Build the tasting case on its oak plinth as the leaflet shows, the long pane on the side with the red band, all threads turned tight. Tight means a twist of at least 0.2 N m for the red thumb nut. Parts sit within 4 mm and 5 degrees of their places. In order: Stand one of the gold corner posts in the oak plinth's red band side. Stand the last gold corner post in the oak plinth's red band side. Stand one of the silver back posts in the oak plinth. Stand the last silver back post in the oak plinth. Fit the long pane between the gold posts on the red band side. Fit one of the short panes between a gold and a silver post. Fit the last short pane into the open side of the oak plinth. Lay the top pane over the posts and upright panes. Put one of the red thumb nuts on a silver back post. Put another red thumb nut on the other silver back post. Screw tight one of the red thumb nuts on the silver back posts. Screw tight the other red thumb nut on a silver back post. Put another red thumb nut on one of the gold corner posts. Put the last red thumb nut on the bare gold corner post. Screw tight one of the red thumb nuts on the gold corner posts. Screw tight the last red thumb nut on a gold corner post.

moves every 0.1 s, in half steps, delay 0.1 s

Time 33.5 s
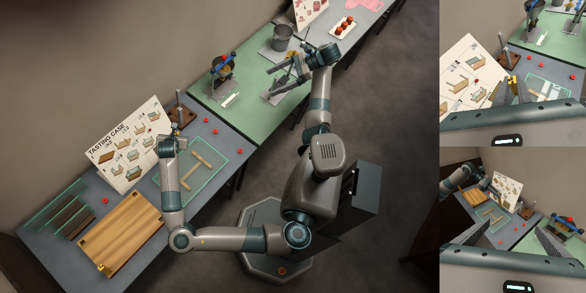C561 R574752470421560492500513599128e653771529 L473804435506571571600500492020e486794312

B487570500
B487570500
B488568500
B488564500
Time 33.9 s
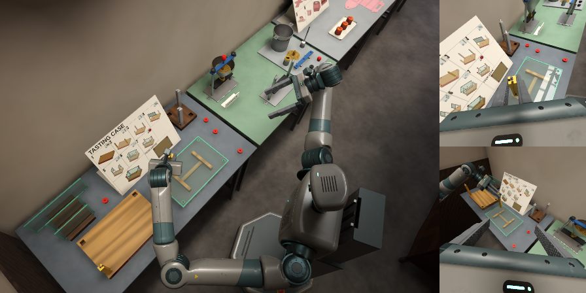C561 R569752441421560492500513599128e648771499 L468804405506571571600500492020e481794283

B489558501
B491551500
B492544500
B494536500
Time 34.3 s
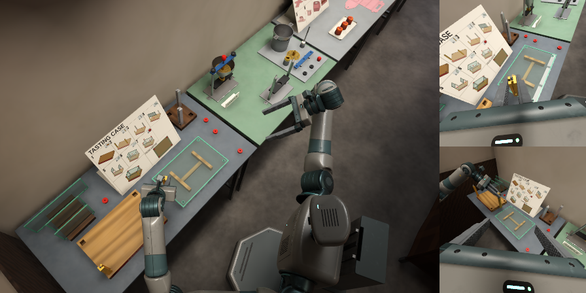C561 R565752415421560492500513599128e644771474 L464804380506570571600500492020e477794258

B495527500
B497517500
hold
hold
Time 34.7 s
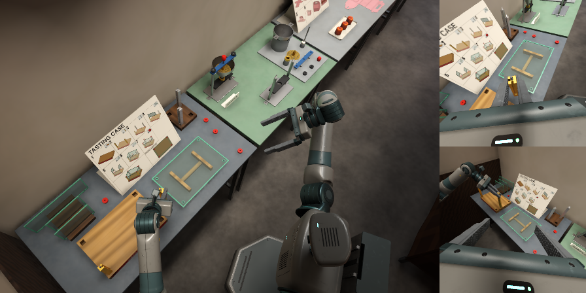C561 R562752403421561492500512599128e642771462 L462804368506570571600500492020e475794246

hold
hold
hold
hold
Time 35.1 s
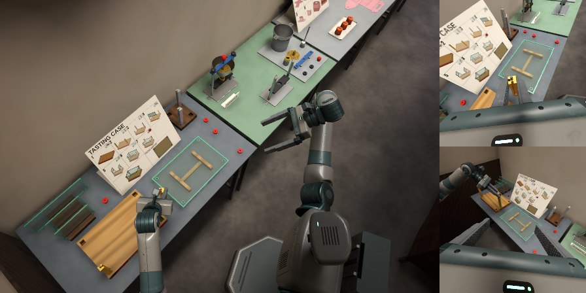C561 R563752405421560492500513599128e642771462 L462804369506571570600500492020e475794246

hold
hold
hold
L502498490500510500500
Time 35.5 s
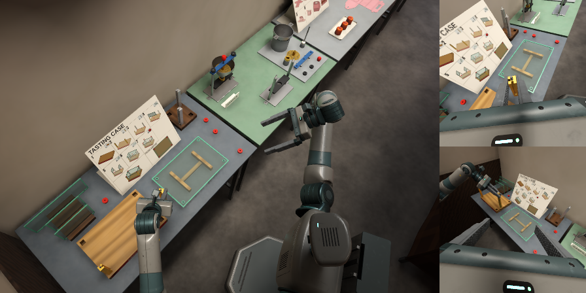C561 R562752404421560492500513599128e642771462 L462804368506571571600500492020e475794246

L499500480500520500500
L497504470500532500500
L497506464500540500500
L497508458500548500500
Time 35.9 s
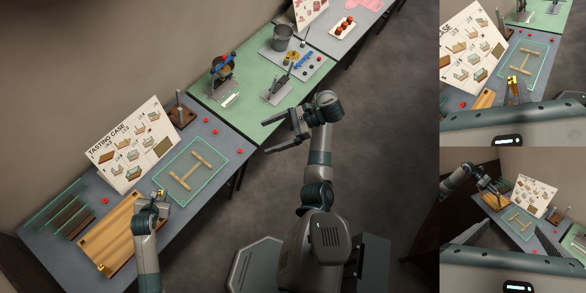C561 R563752404421560492500513599128e642771462 L461804366512571570598500482020e475795246

L499508456500552500500
L496510452500552500500
L497514454500550500500
L497522458500544500500
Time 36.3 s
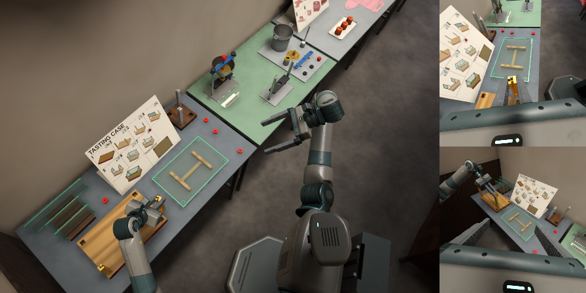C561 R562752404421560492500513599128e642771462 L461806359532571563589500455020e475796249

L497528466500538502500
L499534476500524502500
L502536486500514500500
L502528492
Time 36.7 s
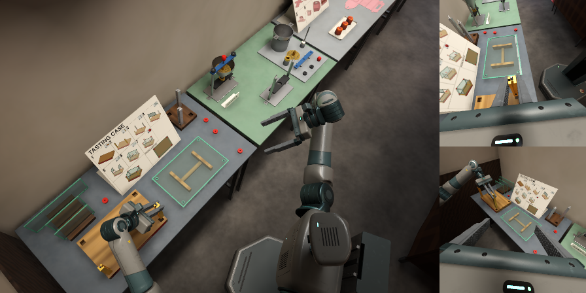C561 R562752404421560492500513599128e642771462 L460811354545571554576500436020e475796253

L500516494
hold
hold
L502498498
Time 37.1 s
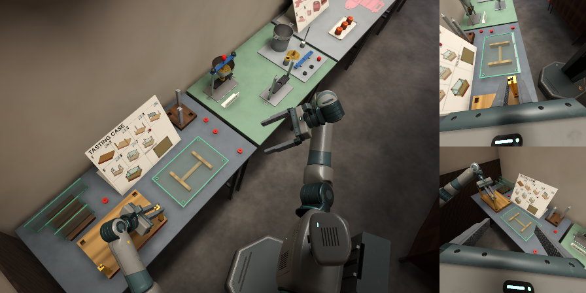C561 R562752404421560492500513599128e642771462 L460815353547571553575500434020e475799253

hold
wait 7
L502500496
L500504494
L498508494
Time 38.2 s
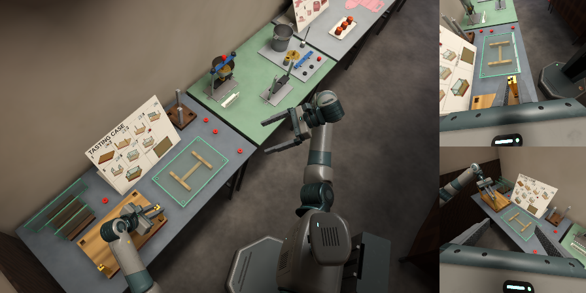C561 R563752404421560492500513599128e642771462 L460815353547571553575500434020e475799253

L498510494
L500512494
L502512496
L502512496
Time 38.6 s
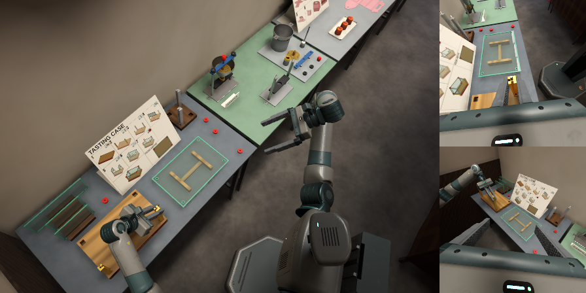C561 R562752404421560492500513599128e642771462 L459817352547571553575500434020e475800253

L502510498
L502512498
L502512498
L502512498
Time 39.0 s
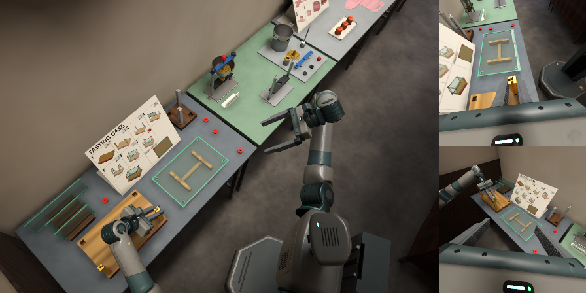C561 R563752404421560492500513599128e642771462 L459820352547571553575500434020e476801252

L502512496
L502512496
L502512496
L500512498
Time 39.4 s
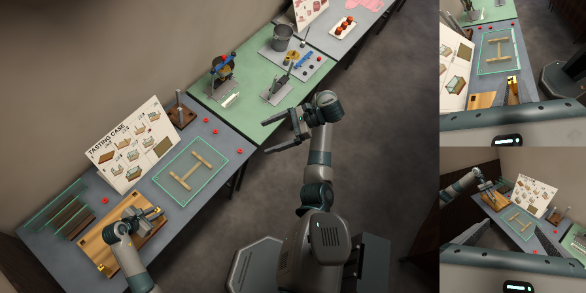C561 R563752404421560492500513599128e642771462 L459822352547571553575500434020e476803252

L500512498
L502512498
L502512496
L502508496
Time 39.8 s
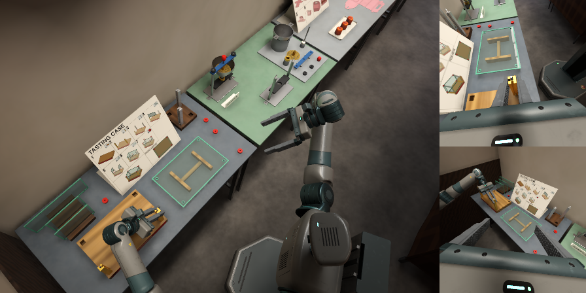C561 R563752404421560492500513599128e642771462 L459825352547571553575500434020e476804252

hold
hold
hold
E496501
E476504
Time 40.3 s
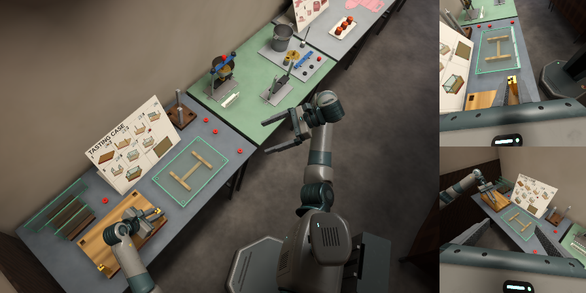C561 R563752404421560492500513599128e642771462 L459825352547571553575500434020e476805252

E445508
E411514
E388517
E384518
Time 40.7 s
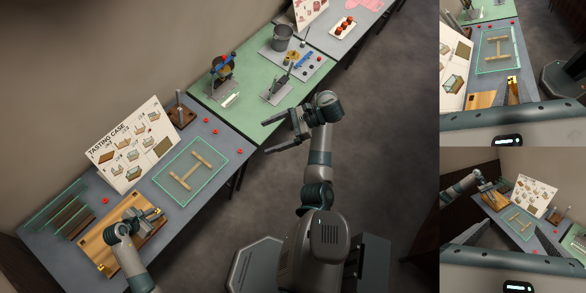C561 R563752404421560492500513599128e642771462 L459825352547570553575500434020e476805252

E399516
E432511
hold
hold
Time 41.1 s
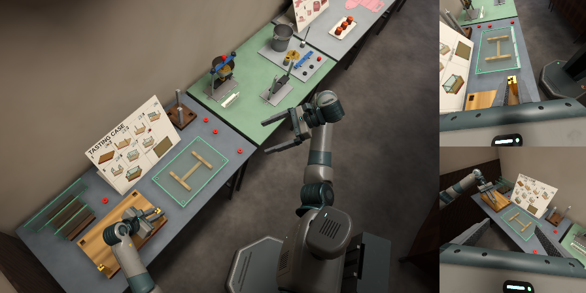C561 R563752404421560492500513599128e642771462 L459825352547571553575500434020e476805252

hold
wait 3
L500498497
hold
hold
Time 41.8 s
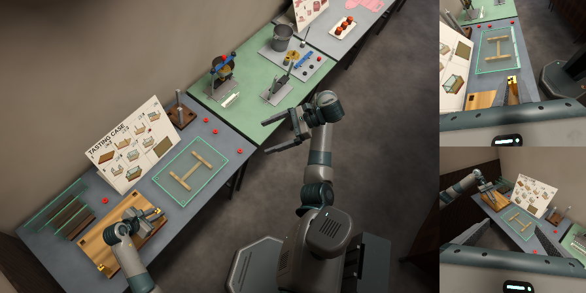C561 R563752404421560492500513599128e642771462 L459825352547570553575500434020e476805252

hold
L502498496500500500500
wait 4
L502498499500500500525
hold
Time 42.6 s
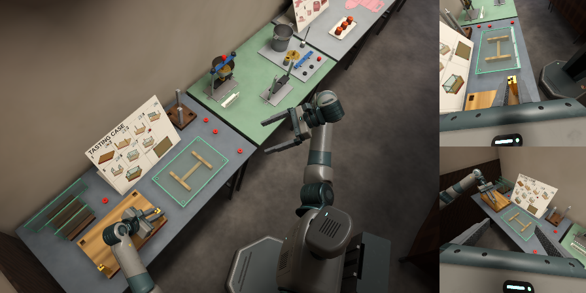C561 R563752404421560492500513599128e642771462 L459825352547570553575500434020e476805252

hold
hold
R493504504500502500460 L501486494
R473516520502506499460 L495458488
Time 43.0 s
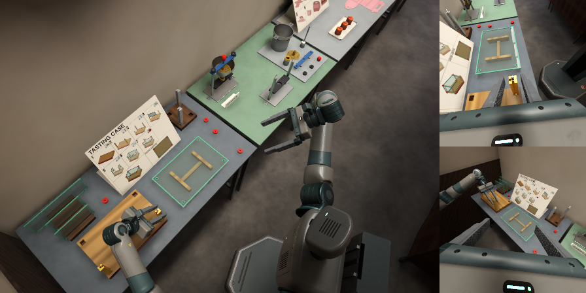C561 R563752404421560492500513599128e642771462 L459825352547570553575500434045e476805252

R449530542502512499460 L489432481499498506500
R431544560503518497460 L485416473496494511500
R420550572503520497460 L486420467493488519500
R414554575504522499488 L488436461487480532500
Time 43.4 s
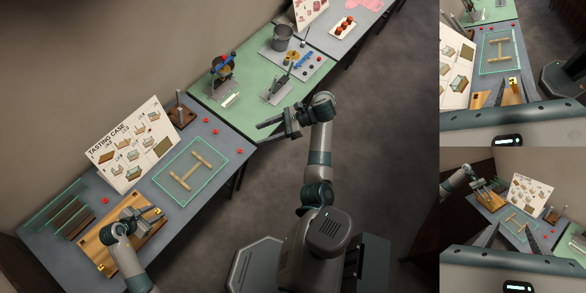C561 R555756410421561497505512599058e642774463 L457817350545572553576501435045e475799251

R411554577504522499500 L490456456485472541500
R411554577504524499500 L494470455484468547500
R411554577506524498500 L496474454484466547500
R411554577506524498500 L498474454487466547500
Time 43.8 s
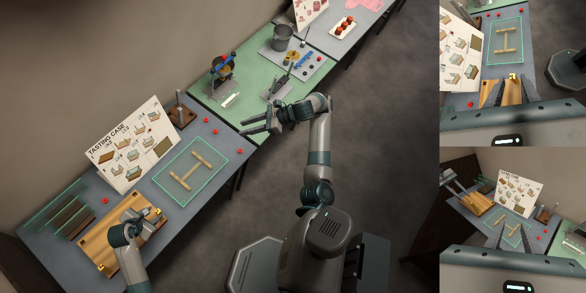C561 R540766423422562508518510598046e640777463 L455808344521583551583513446045e475790241

R411556577504524499500e463508505 L500468453493464548500
R411554577504522499500 L503462451500462547500
R411554577504522499500 L508454447506462545500
R411552577504522499500 L515448443512460542500
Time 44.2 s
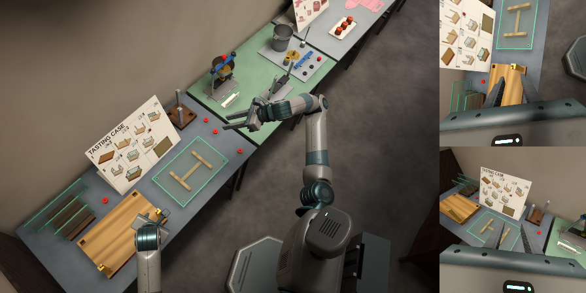C561 R525776437425564519531508595046e634779464 L455803336486587547586535463045e476783229

R412554579504524499500 L522444440519460539500
R412554579504524499500 L533440436528462534500
R412554576506524498500 L545436429536464527500
R412552576506524498500e429508499 L558436423543466517500
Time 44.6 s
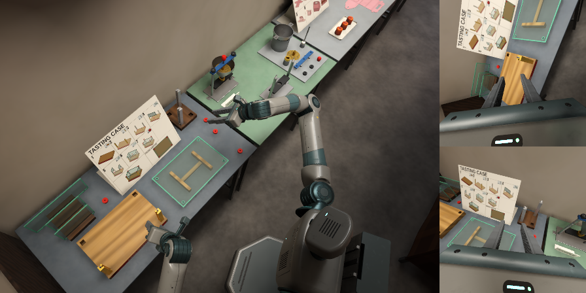C561 R510785451429564530543506590046e624781465 L458794327455575548581557487045e479779218

R412552576506522498500 L571440417547468503500
R412552576504522499500 L583448415548472486500
R414552575504522499500 L587460417544476471500
R418550571504522499500 L588472421537482456500
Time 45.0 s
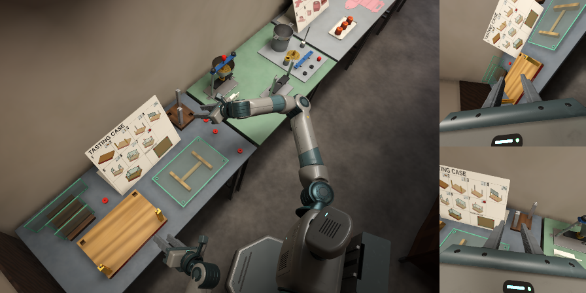C561 R495795464435565540554502584046e612783465 L469784313441558555577561519045e484780203

R428546563504518499500 L584482430529486450500
R438544554503514500500 L582488436522488442500
R452544543503510500500 L579492442517490442500e538492440
R463544534 L573494450512492446500
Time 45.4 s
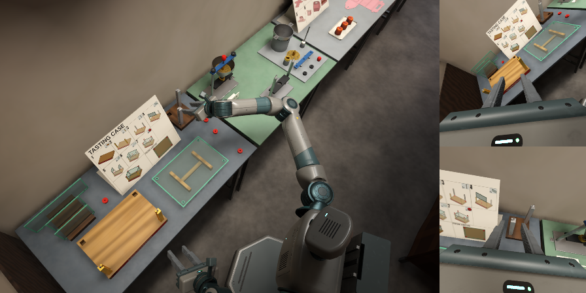C561 R482803475441565548563500578046e601786463 L483780301450561561586534537045e491779190

R474536522 L560496460508494454500
R486520512501502502500 L545496470506496464500
R495508504 L529498481505498475500
L517498489503500485500
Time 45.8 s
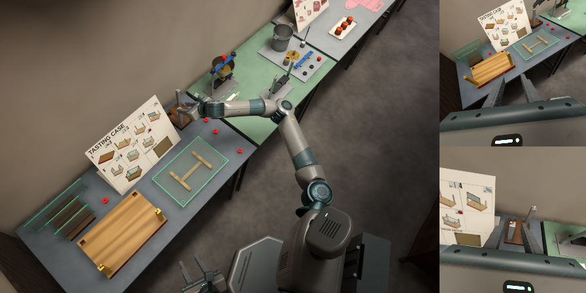C561 R476810480442564550565500576046e596788462 L493780294465569563590507542045e496778183

L510500494
hold
hold
hold
